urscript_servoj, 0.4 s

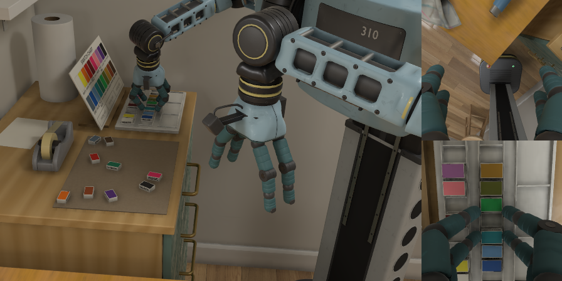R joints 99 115 -120 117 -117 85 46, 228 -553 837, -19 -24 -95, -78 62 0, 25, tips 19 -21 131, 19 20 131, -19 21 131, -19 -21 131. L joints 96 35 -84 106 -82 98 -18, 431 92 1027, 0 0 -100, 0 -100 0, 112, tips 19 66 131, 19 -66 131, -19 -66 131, -19 66 131. Torso joints 685. Base. Camera 872 551 1446, -54 -68 -49, -80 59 6
servoj([1.7245, 2.0157, -2.0859, 2.0435, -2.0383, 1.4848, 0.7977]) # right
rq_move(199) # right
set_thumb([0.019, -0.021, 0.131]) # right
set_index([0.019, 0.020, 0.131]) # right
set_middle([-0.019, 0.021, 0.131]) # right
set_ring([-0.019, -0.021, 0.131]) # right
servoj([1.6811, 0.6110, -1.4641, 1.8494, -1.4361, 1.7096, -0.3183]) # left
rq_move(0) # left
set_thumb([0.019, 0.066, 0.131]) # left
set_index([0.019, -0.066, 0.131]) # left
set_middle([-0.019, -0.066, 0.131]) # left
set_ring([-0.019, 0.066, 0.131]) # left
set_torso([0.685])
set_base([0.000, 0.000, 0.0000])

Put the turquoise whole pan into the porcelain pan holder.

servoj([1.7212, 2.0087, -2.0950, 2.0377, -2.0387, 1.4737, 0.8020]) # right
rq_move(198) # right
set_index([0.019, 0.021, 0.131]) # right
set_middle([-0.019, 0.016, 0.129]) # right
set_ring([-0.019, -0.015, 0.130]) # right
set_base([0.000, 0.000, 0.0004])
